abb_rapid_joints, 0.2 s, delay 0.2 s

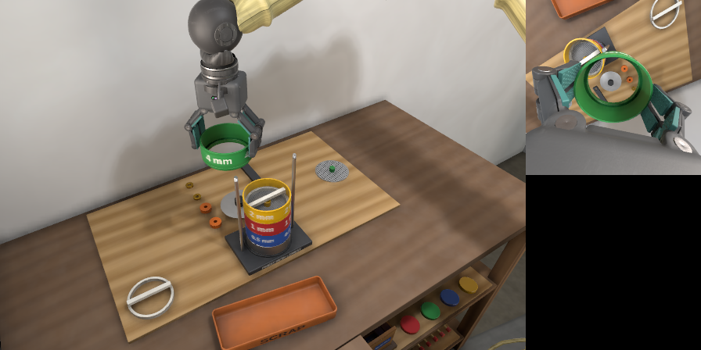R joints 141 36 37 100 128 70 -48, 748 -249 292, 1 0 -100, 100 -6 1, 102. Torso joints 596. Base. Camera 552 348 748, 16 -74 -65, -98 -18 -3
MoveAbsJ [141.2,36.0,36.8,100.1,127.6,69.8,-48.3], vmax, fine, tool0;
g_MoveTo 102.0;
Set_torso [596.1];
Set_base [0.0,0.0,0.0];

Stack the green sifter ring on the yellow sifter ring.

MoveAbsJ [146.8,39.6,35.3,110.3,126.5,69.3,-43.5], vmax, fine, tool0;
g_MoveTo 91.6;
